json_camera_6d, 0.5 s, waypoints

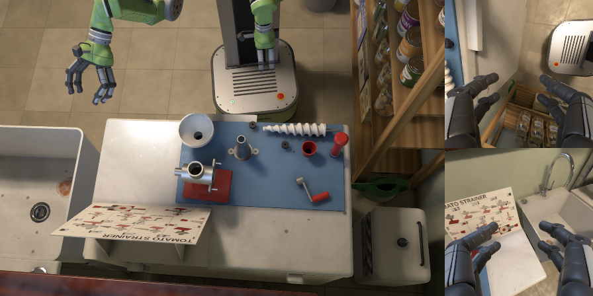R -373 -150 1179, -30 90 32, -89 -38 24, 64, tips 18 -40 147, 18 40 146, -18 40 146, -18 -40 146. L 154 -314 1523, 11 56 82, -4 -82 56, 64, tips 18 40 146, 18 -40 147, -18 -40 147, -18 40 147. Base. Camera 1424, -10 -34 -94
{"right": {"position": [-0.373, -0.150, 1.179], "rotation": [-0.337, 0.215, -0.917, -0.892, -0.383, 0.238], "gripper": 0.064, "thumb": [0.018, -0.040, 0.147], "index": [0.018, 0.040, 0.146], "middle": [-0.018, 0.040, 0.146], "ring": [-0.018, -0.040, 0.146]}, "left": {"position": [0.154, -0.314, 1.523], "rotation": [-0.993, 0.093, 0.072, -0.036, -0.825, 0.564], "gripper": 0.064, "thumb": [0.018, 0.040, 0.146], "index": [0.018, -0.040, 0.147], "middle": [-0.018, -0.040, 0.147], "ring": [-0.018, 0.040, 0.147]}, "base": [0.000, 0.000, 0.000]}

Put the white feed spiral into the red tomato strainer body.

{"right": {"position": [-0.373, -0.149, 1.179], "rotation": [-0.332, 0.221, -0.917, -0.895, -0.381, 0.232], "gripper": 0.064, "thumb": [0.018, -0.040, 0.147], "index": [0.018, 0.040, 0.147], "middle": [-0.018, 0.040, 0.147], "ring": [-0.018, -0.040, 0.147]}, "left": {"position": [0.153, -0.314, 1.523], "rotation": [-0.993, 0.093, 0.072, -0.036, -0.826, 0.563], "gripper": 0.064, "thumb": [0.018, 0.040, 0.146], "index": [0.018, -0.040, 0.147], "middle": [-0.018, -0.040, 0.147], "ring": [-0.018, 0.040, 0.147]}, "base": [0.125, 0.049, -0.073]}
